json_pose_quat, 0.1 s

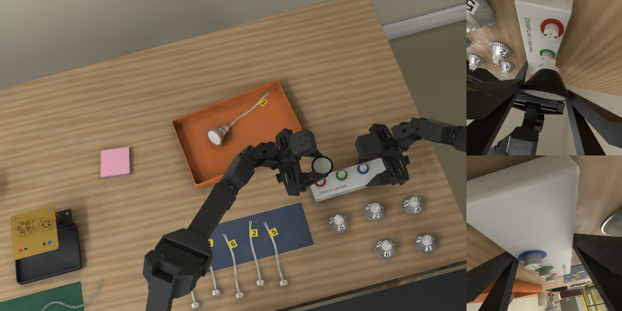R 457 -115 21, -2 58 -81, -100 -3 1, 55. L 471 -12 101, -4 -79 -61, 100 -6 2, 48. Camera -103 160 1427, 44 1 -90, -23 -97 -13
{"right": {"position": [0.457, -0.115, 0.021], "rotation": [0.211, -0.683, 0.663, 0.221], "gripper": 0.055}, "left": {"position": [0.471, -0.012, 0.101], "rotation": [0.308, 0.658, 0.611, -0.313], "gripper": 0.048}}

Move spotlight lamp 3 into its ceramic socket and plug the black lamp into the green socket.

{"right": {"gripper": 0.045}, "left": {"position": [0.471, -0.012, 0.102], "gripper": 0.038}}
